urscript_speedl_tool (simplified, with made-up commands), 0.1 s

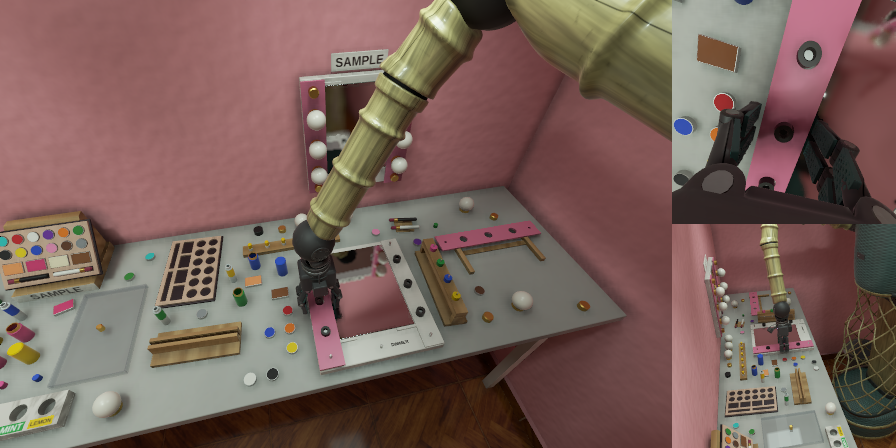R -45 699 412, 1 100 0, 98 -1 21, 68. Camera 1541, 0 72 70, 100 0 0

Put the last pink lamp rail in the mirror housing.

speedl(in_tool([-0.008, -0.002, -0.157, 0.00, 0.00, 0.00]), a=5)
rq_move(101)
